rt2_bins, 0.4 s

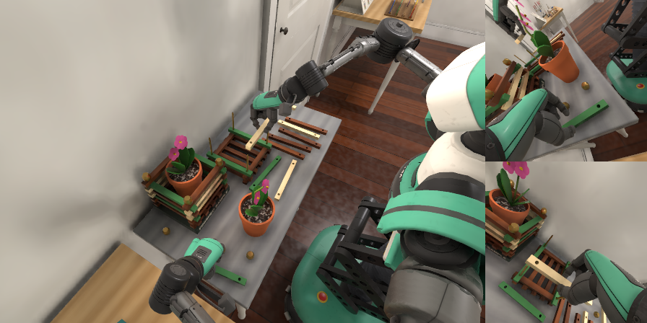R 523 47 985, 1 0 -100, 99 14 1, 4, tips 17 33 124, 17 59 125, 7 45 63, -10 42 56, -22 42 51. L 409 414 841, -1 0 -100, -25 97 1, 11, tips 15 -29 124, 15 -65 125, 6 -43 74, -10 -40 66, -21 -39 60. Base. Camera 242 513 1514, 37 -49 -79, -80 -60 0

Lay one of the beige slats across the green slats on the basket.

0 129 137 116 128 128 122 255 128 128 128 128 128 128 128 128 128 128 128 128 128 128 128 128 128 128 128 128 128 226 128 128 128 128 128 128 128 128 128 128 128 128 128 128 128 128 128 128
